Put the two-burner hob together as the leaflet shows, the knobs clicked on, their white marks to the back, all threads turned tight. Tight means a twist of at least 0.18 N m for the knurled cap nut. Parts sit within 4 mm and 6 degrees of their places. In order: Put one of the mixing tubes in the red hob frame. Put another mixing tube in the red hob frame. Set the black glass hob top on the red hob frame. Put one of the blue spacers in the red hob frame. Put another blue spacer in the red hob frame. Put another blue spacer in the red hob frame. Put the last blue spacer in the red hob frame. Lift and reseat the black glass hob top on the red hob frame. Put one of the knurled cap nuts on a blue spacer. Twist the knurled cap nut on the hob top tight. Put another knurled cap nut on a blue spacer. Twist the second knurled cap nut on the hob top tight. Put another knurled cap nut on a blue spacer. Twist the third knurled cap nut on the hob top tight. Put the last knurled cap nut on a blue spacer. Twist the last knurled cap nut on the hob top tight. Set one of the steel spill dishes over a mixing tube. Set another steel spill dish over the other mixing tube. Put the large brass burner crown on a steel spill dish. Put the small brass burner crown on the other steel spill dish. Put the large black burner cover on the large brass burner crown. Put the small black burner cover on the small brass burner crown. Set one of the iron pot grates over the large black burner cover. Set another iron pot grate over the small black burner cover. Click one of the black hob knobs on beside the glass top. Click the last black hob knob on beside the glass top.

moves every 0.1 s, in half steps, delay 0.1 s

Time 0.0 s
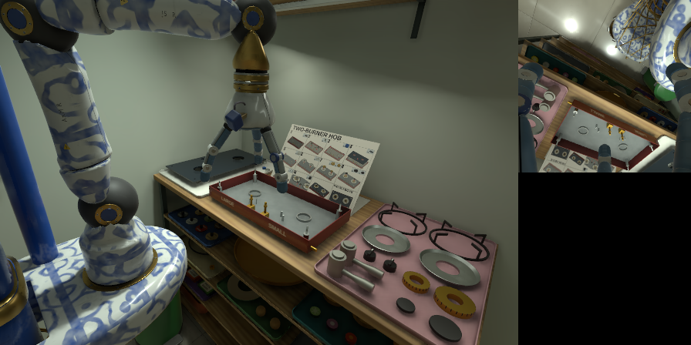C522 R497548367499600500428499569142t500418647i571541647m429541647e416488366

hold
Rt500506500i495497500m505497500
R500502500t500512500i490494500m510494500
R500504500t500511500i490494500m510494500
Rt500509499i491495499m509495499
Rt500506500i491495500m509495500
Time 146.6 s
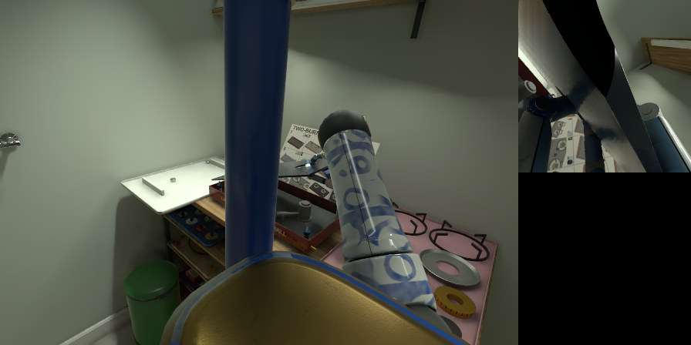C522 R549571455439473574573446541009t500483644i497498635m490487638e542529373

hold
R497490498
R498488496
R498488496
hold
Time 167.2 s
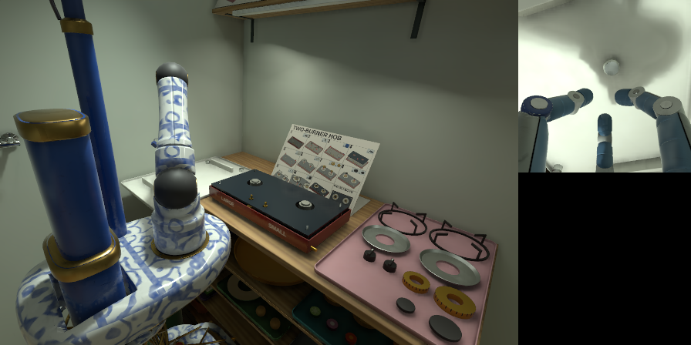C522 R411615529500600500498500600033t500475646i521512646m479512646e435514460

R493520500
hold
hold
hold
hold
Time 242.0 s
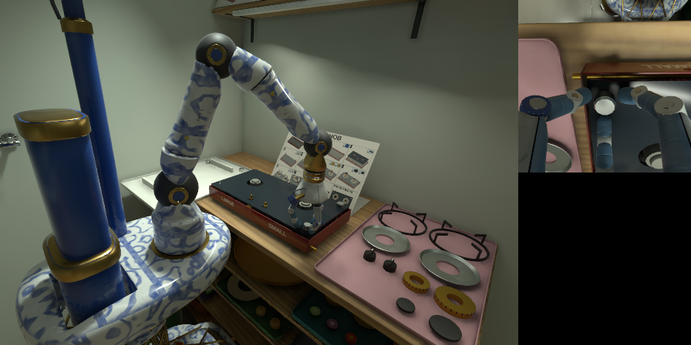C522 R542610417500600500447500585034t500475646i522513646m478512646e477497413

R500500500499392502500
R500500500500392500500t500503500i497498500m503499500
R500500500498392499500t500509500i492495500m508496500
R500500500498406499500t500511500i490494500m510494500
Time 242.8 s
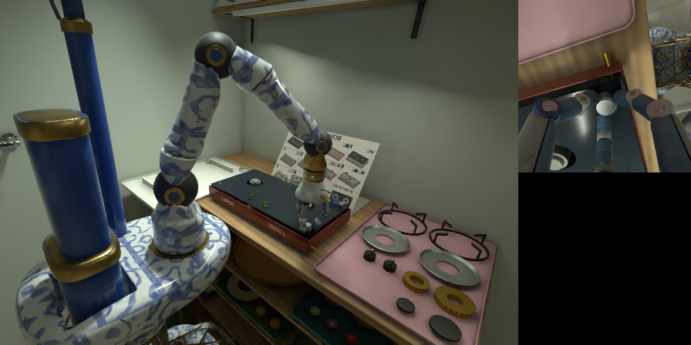C522 R542610416500600500400500504022t500482646i516511647m484509647e477497410

Rt500509495i486489491m515493491
Ri487490493m513494493
R503496500500516500500i488490493
R503496500500556500500
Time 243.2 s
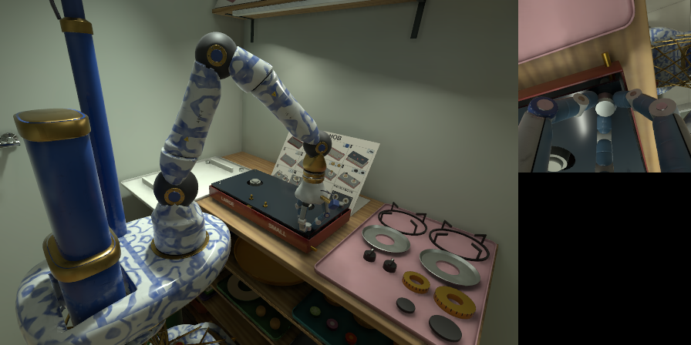C522 R542610416500600500400500509020t500483645i516510646m485509645e477497410

R502496501501592498500m513493493
R501496498501608498500m512492493
R501496498501612498500e497502518
R501496498501610498500
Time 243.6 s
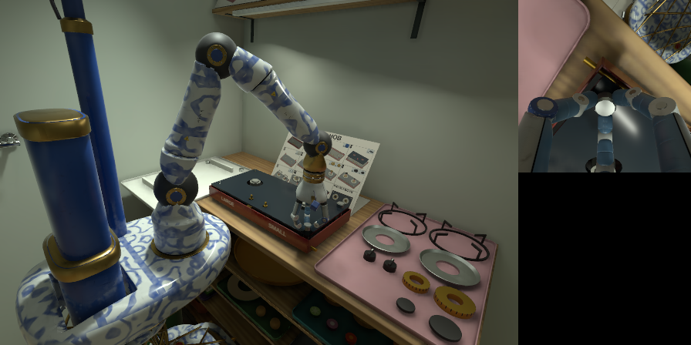C522 R542610416500600500434500575020t500482645i517509646m485509645e477497413

R500496500501610498500i486493492
R500496500502608501500
R500496500502608501500
R500496500501608498500
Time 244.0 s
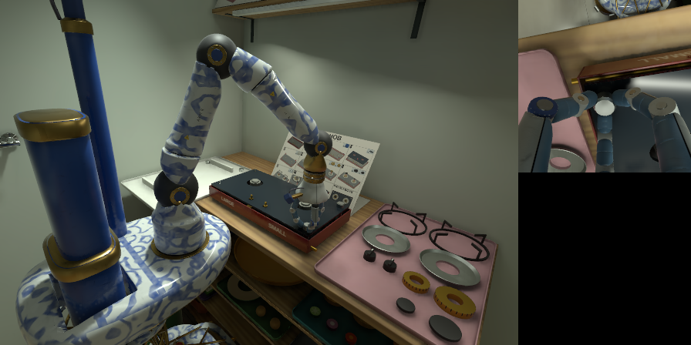C522 R542610416500600500512500599020t500482645i517509645m485509645e477497415

R500496500501608498500
R499496502502610501500
R499496502502608501500
R499496502501608498500
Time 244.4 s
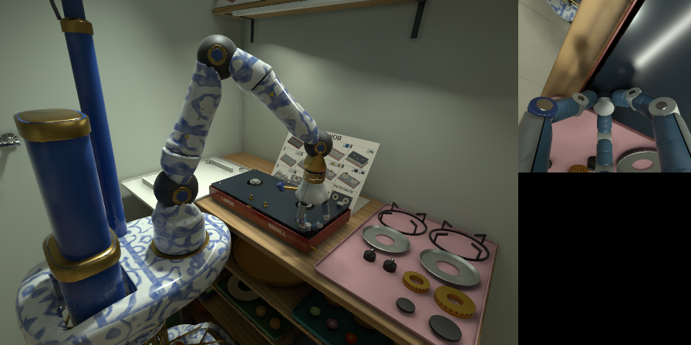C522 R542610416500600500582500557020t500482645i516509645m485508645e477498417

R499496502501608498500i487494494m511493494
R500496503500608500500
R500496503500606500500e498504523
R500496503501608498500
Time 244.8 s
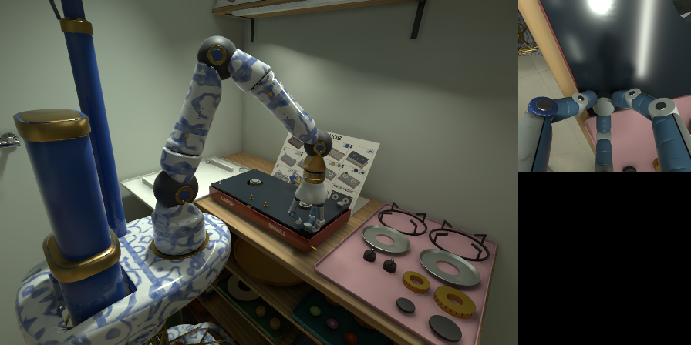C522 R542610416500600500595500468020t500482645i515509645m484508646e476498421

R500498503503608500500
R500498503503608500500i490492494m514493493
R500496503500608500500
R500496503500608500500
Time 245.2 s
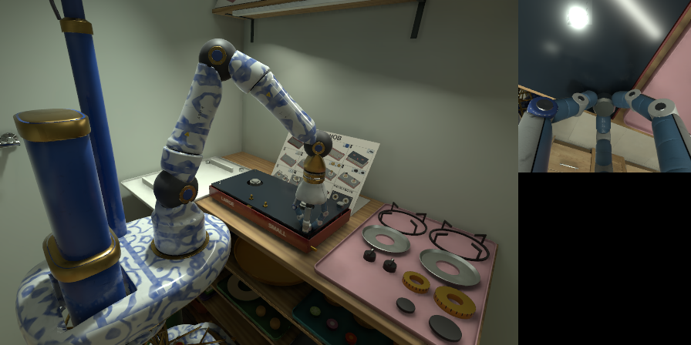C522 R542610416500600500540500408020t500482645i515510646m484508646e476499426

R500498503500608500500
R500498503501608498500
R500498503501608498500e499512539
R502496501500608500500
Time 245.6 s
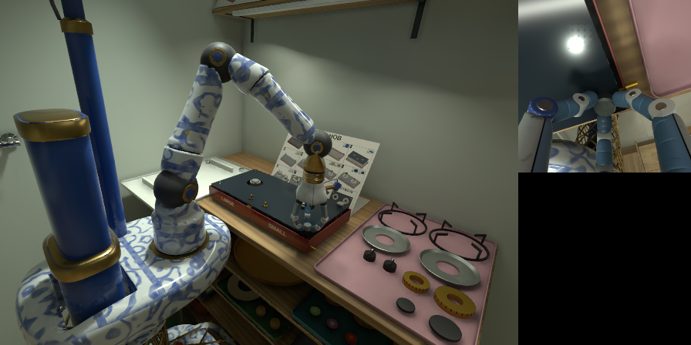C522 R542610416500600500468500405020t500482645i516510646m485509646e476501433

R502496501500608500500
R502498501501608498500
R502498501500594500500t500506498i492494496m508494496
R500496500500552500500t500501499i498499499m502499499
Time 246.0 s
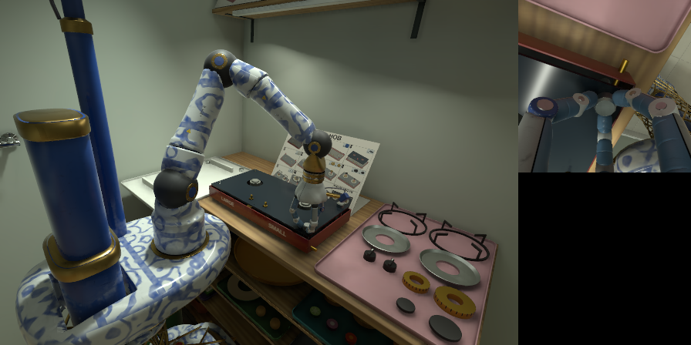C522 R542610416500600500410500456020t500482645i517509646m485509646e476505442

R500496497500502500500t500499500i500501500m499500500
R500498497500446500500t500499500i501501500m498501500
R500498497500408500500t500499500m498501500
R500498497500394500500t500498500i502501500
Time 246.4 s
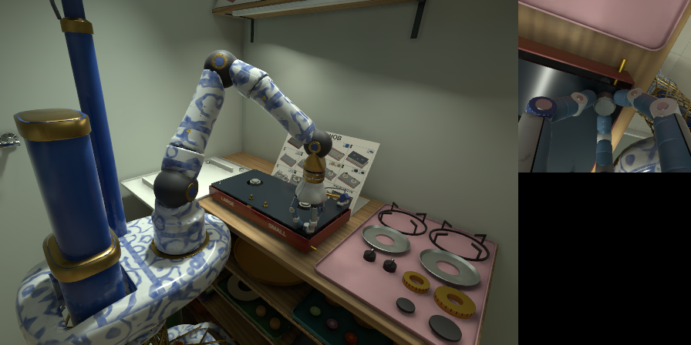C522 R542610416500600500436500423025t500479646i518511646m482510646e476503437

R500500500500392500500t500497500i503501500m498502500
R500500500500392500500t500497499
R500498500500392500500t500498500i502501500m497502500
R500498500498394499500t500498500i502501500
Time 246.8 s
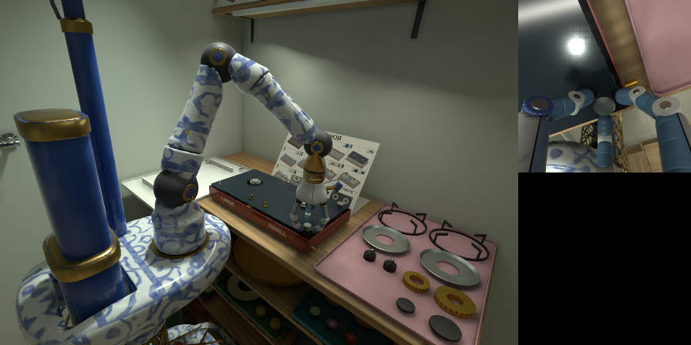C522 R542610416500600500504500400030t500477645i520512646m480512646e476500428

R500500500498394499500t500498501m498501500
R500500500500392500500m498501500
R500500500499392502500t500499501
R500498500499392502500
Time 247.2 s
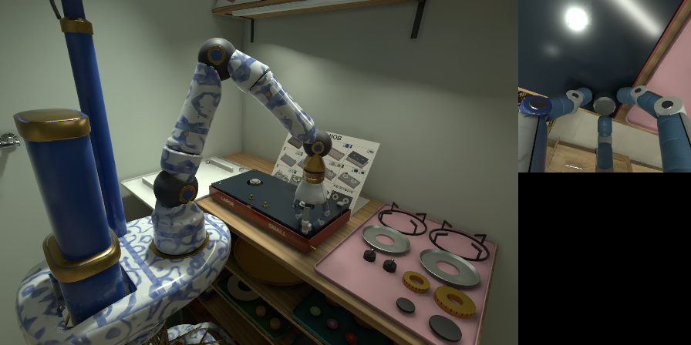C522 R542610416500600500583500445035t500475646i522513646m478513646e476498423

R500498500500392500500i501500500
R500500500500394500500
R500500500499392502500
R500500500499392502500
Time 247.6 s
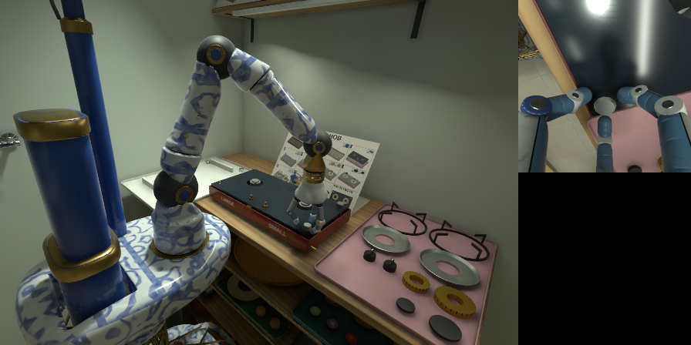C522 R542610416500600500599500514035t500475647i522513646m478513646e476498419

R500500500500392500500
R500500500500394500500
R501498498498392499500
R501498498498392499500
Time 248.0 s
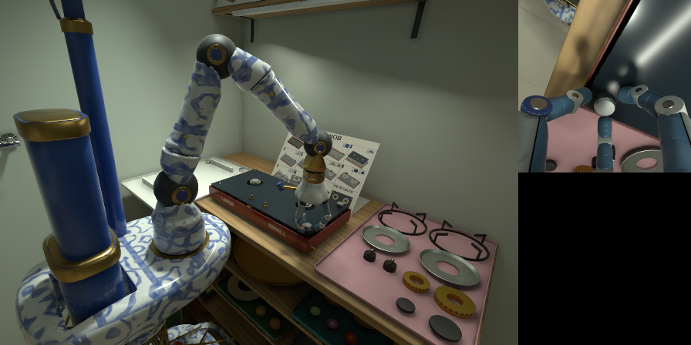C522 R542610416500600500556500583035t500475647i522513646m478513646e476497415

R500500500499394502500
R500500500499394502500
R500500500498392499500
R500500500498392499500
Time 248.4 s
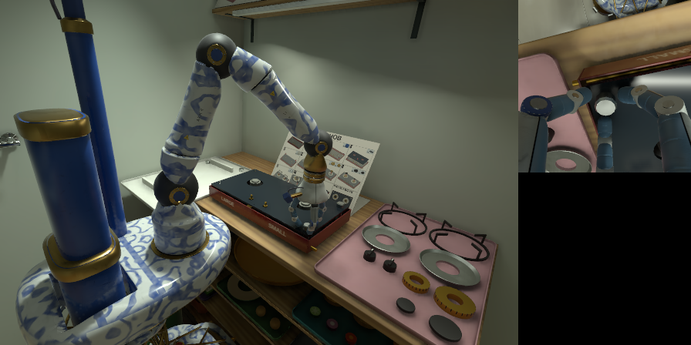C522 R542610416500600500476500597035t500475647i522513646m478513646e477497413

R500500500499394502500
R500498500499392502500
R500498500500392500500t500504500i497499500m502498500
R500500500500394500500t500509500i492496500m507496500
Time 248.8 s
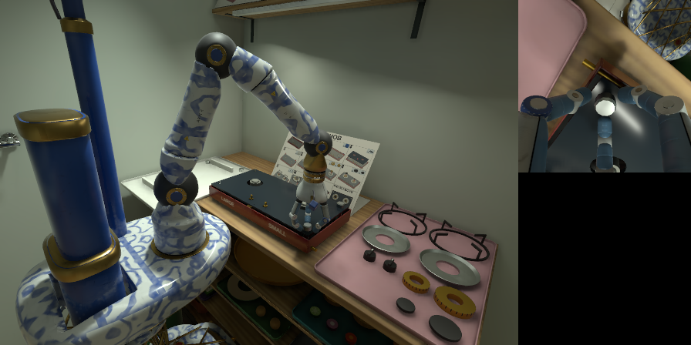C522 R542610416500600500407500538032t500477647i521512646m478512646e477497411

R500500500498406499500t500512500i490495500m510494500
R500500500498448499500t500508500i490494500m510494500
R500500500500484500500t500501500i499499500m501500500
Rt500506497i494496496m507497496
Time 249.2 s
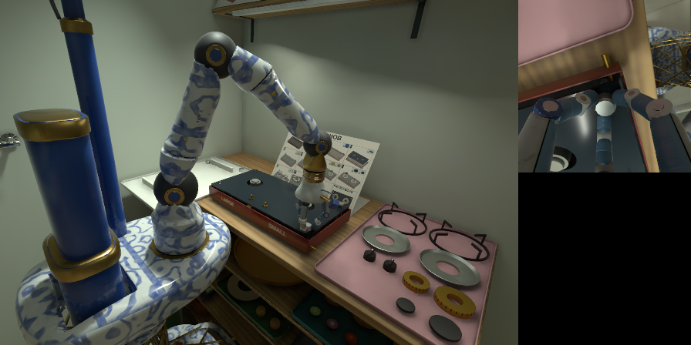C522 R542610416500600500400500504021t500482648i516509648m483509648e477497410

Rt500511494i488492492m513493492
Rt500514493i484490490m517491490
hold
R498498499500514500500
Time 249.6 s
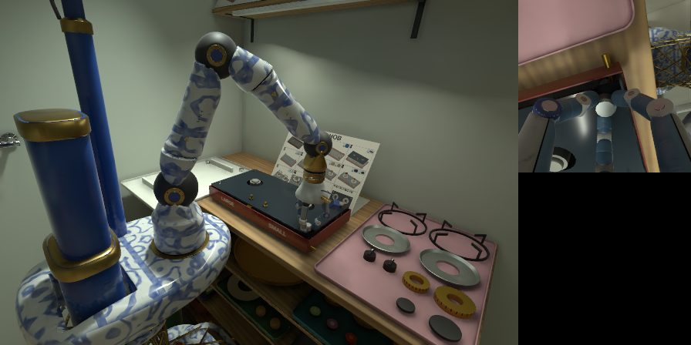C522 R542610416500600500400500505019t500484646i515509646m484509646e477497410

R498498499500556500500
R500498500500594500500i485492492
R500498500502606501500
R499498502503608500500
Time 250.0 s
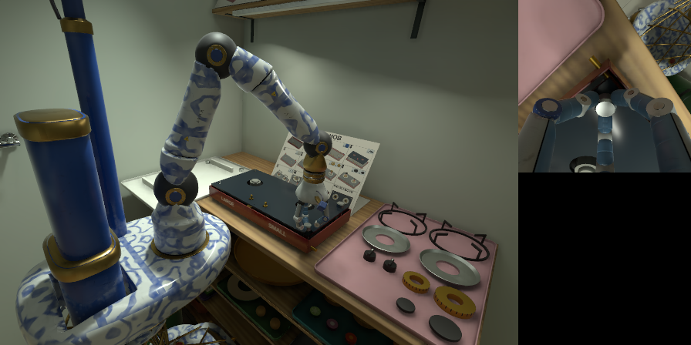C522 R542610416500600500427500569019t500484646i516508646m484510646e477497411

R499498502501608498500i484493491m515489491e495500516
R500498500500608500500
R502498501500608500500
R502498501501608498500
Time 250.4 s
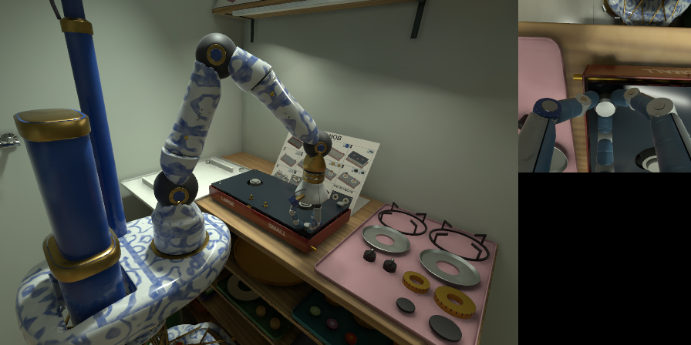C522 R542610416500600500492500600019t500484646i516508646m484510646e477497414

R502498501503608500500
R502498501503608500500i483494491
R502498501501608498500
R503498500501608498500
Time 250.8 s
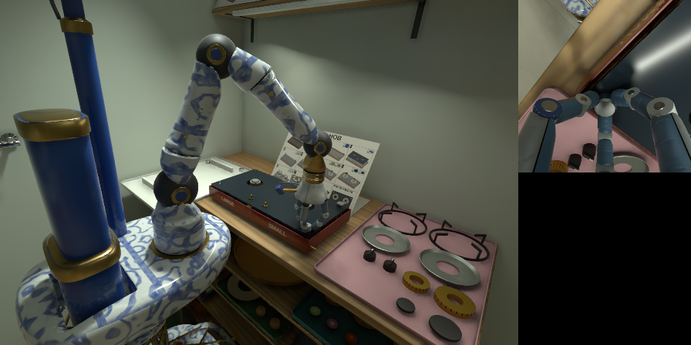C522 R541610416500600500568500573019t500484646i516508646m484510646e476497416

R503496500501608498500
R503496500501608498500
R503498500501608498500
R503498500501608498500
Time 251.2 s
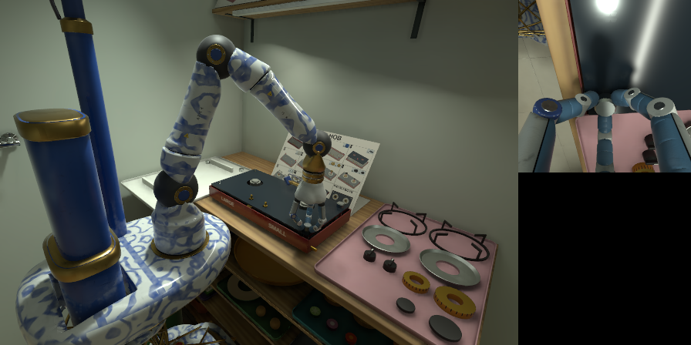C522 R541610416500600500600500498019t500484646i516508646m484509646e476498419

R504496498502608501500e499504522
R502498497502608501500
R502498497501608498500i483495492m514489491
R500498497500608497500
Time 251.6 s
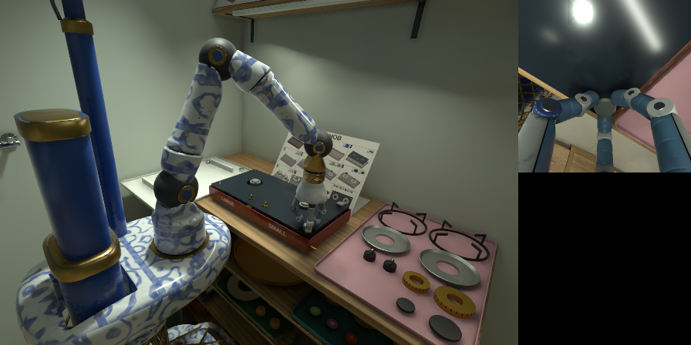C522 R542610416500600501566501425019t500484647i516508646m484509646e476499424

R500498497500608500500
R500498497500608500500
R500498497500608500500e499510536
R498498496500608500500
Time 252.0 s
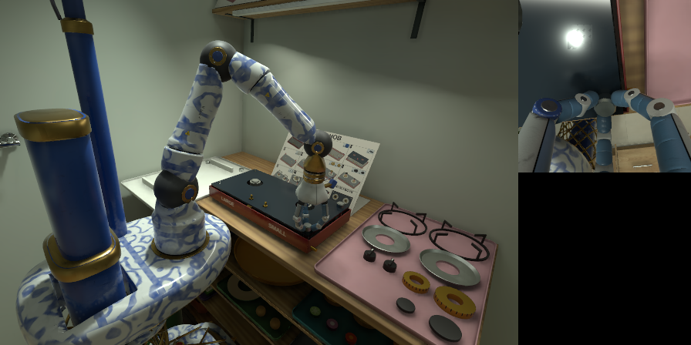C522 R542610416500600501488501401019t500484647i515509646m484509646e476500430

R498498496500608500500
R497498498500610500500
R497498498499608502500
R496496499499594502500t500508496i489496495m510494495
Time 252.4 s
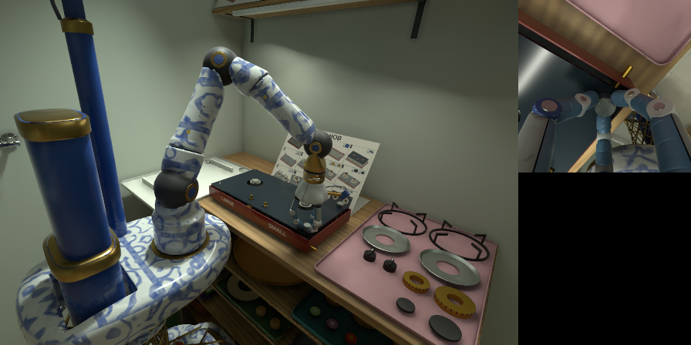C522 R542610416500600500419500442019t500484647i515509646m483508646e476504439

R494496501500554500500t500502499i497499499m503498499
R494498501500502500500t500499500i501500500m499500500
R496498499499446502500t500499500i500501500m498500500
R497498500499406502500t500499500i501502500m498501500
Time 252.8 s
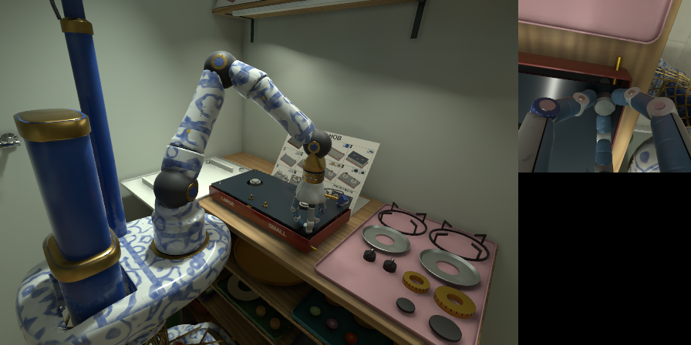C522 R542610416501600500415500447023t500480647i517509647m482509647e476504439

R497500500500390500500t500499499i501502499m498502500
R500500500500390500500t500494499i505503499m495504500
R500498500499392502500t500494499i506503499m496503500
R500498500500392500500i506503500
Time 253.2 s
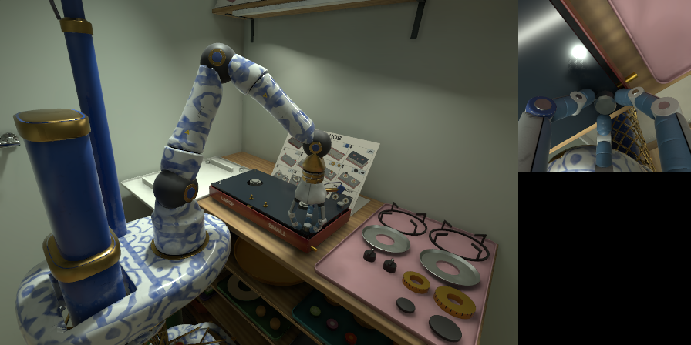C522 R541610416500600500493500400034t500475646i522513646m478512647e476500430

R500500500500392500500t500499500i502501500m499501500
R500500500500392500500
R502498501500392500500
R501498498500392500500
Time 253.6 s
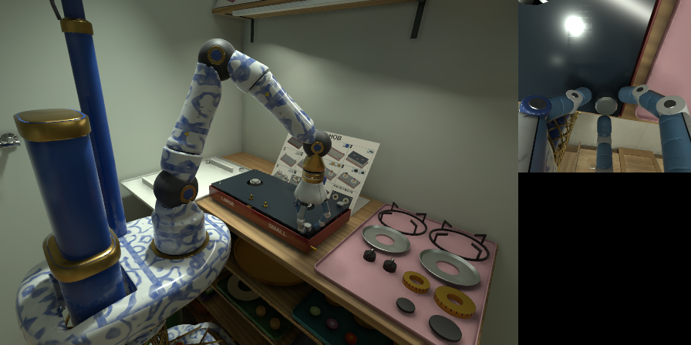C522 R541610416500600500562500421036t500474646i523513646m478513647e476498423

R501500498500392500500
R500500500497394500500
R500498500497392500500
R500500500500392500500
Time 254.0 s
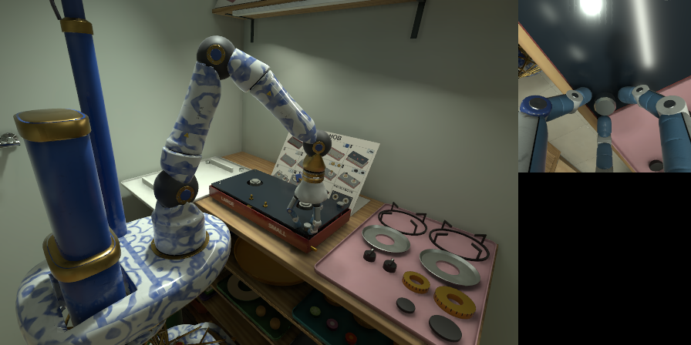C522 R541610416500600500600500494036t500474646i523513646m478513647e476498419

R500500500500394500500
R500500500499394502500
R500498500499392502500
R500498500500392500500
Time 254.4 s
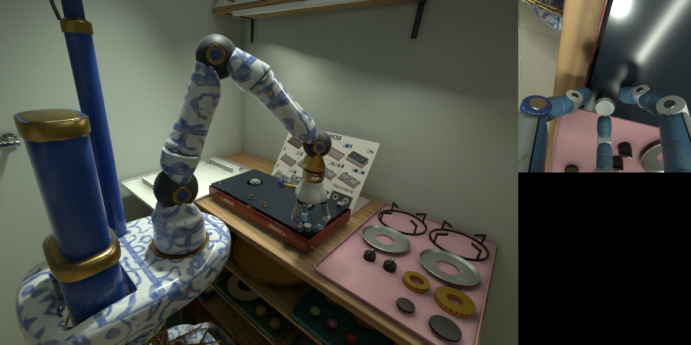C522 R541610416500600500572500569036t500474646i523513646m478513647e476497416

R500500500498392499500
R500500500497394500500
R500500500499392502500
R501500498500392500500
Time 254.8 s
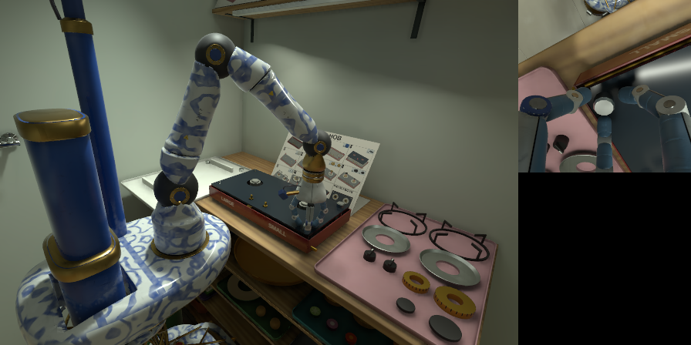C522 R541610416500600500497500600036t500474646i523513646m478513647e476497414

R501500498500392500500
R500500500497392500500
R500500500497392500500
R500498500500392500500t500503500i498499500m503498500
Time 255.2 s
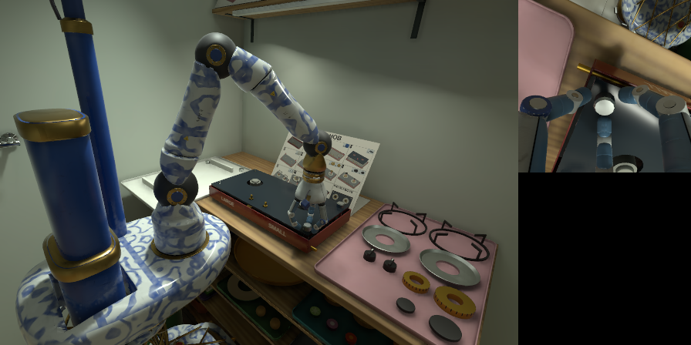C522 R541610416500600500424500565036t500474646i523513646m478513647e477497411

R500498500500392500500t500509500i493496500m508496500
R500500500500406500500t500511500i491495500m510494500
R500500500500448500500t500511500i490495500m510495500
Rt500501499i496498500m502499499
